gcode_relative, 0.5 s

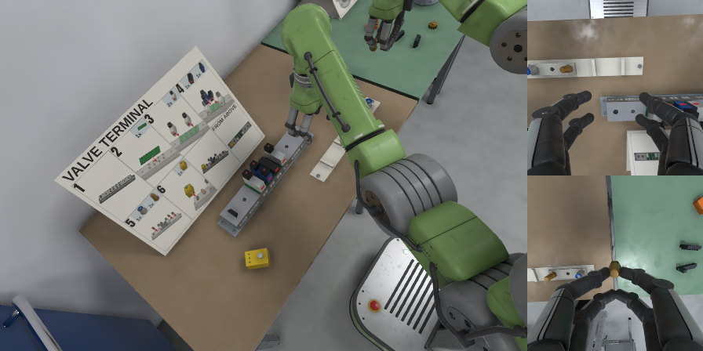R 480 -327 137, 0 1 -100, -2 -100 -1, 9, tips 18 -13 146, 18 12 146, -18 6 146, -18 -5 146. L 496 -32 118, 0 0 -100, 4 100 0, 66, tips 18 41 146, 18 -41 146, -18 -40 146, -18 40 147. Base. Camera 228 330 699, 42 -28 -86, -77 -61 -18

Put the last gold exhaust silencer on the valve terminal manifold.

T1 G91 G1 X-0.5 Y-7.0 Z0.2 A-0.3 B-0.1 C-0.7 S0.0
T2 G91 G1 X-32.0 Y-74.0 Z-5.5 A0.9 B0.2 C48.5 S64.8
